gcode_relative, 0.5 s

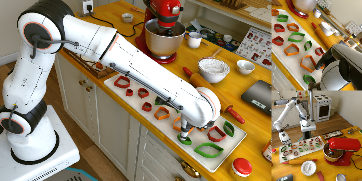R 542 -299 980, -1 2 -100, 92 40 0, 28, tips 21 32 177, 22 101 178, 9 61 105, -14 57 94, -30 56 84. Base. Camera 39 -600 1649, 47 58 -67, 81 -58 6

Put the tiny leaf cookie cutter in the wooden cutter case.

G91 G1 X2.7 Y-17.3 Z-12.0 A0.0 B0.1 C-2.6 S28.1
